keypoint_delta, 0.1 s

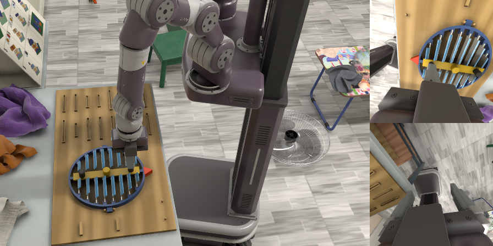R -120 984 1358, 0 100 0, 12 0 99, 94. L -103 1004 828, -1 100 0, -99 -1 -17, 0. Base. Camera 1072, 4 71 70, 100 -5 0

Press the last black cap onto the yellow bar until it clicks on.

R500500500 L500504500 B500500500
